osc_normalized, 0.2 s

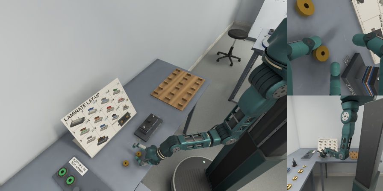R 552 -27 44, 68 -47 -56, -28 -87 40, 58, tips 0 -34 153, 35 20 153, -32 19 153. Base. Camera 547 386 934, -5 -69 -72, -100 8 -1

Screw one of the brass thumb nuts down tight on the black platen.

[-0.002, -0.002, 0.032, 0.160, 0.161, -0.080, 0.25, 0.000, -0.007, -0.005, -0.014, -0.007, -0.001, 0.004, -0.006, -0.007, 0.000, 0.000, 0.000]
